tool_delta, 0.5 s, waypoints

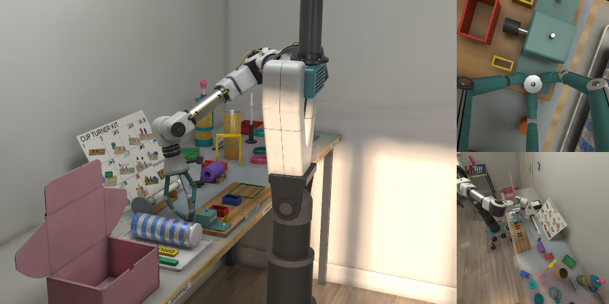R -125 830 1995, 24 97 -11, -57 5 -82, 21, tips 0 -17 199, 15 9 200, -15 7 199. Base. Camera 869, 0 30 96, 100 0 0

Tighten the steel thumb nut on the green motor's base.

R500500501500501651485t500508497i487494495m510494497 B500500500
